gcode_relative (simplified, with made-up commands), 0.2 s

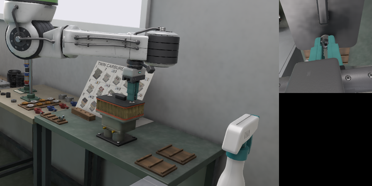R 752 -32 1003, 0 0 -100, 99 12 0, 13. Base. Camera -104 -782 1306, 75 62 -24, 65 -75 8

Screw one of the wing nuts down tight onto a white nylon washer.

G91 G1 X-0.8 Y-0.2 Z-3.8 A0.0 B0.0 C0.0 S7.8
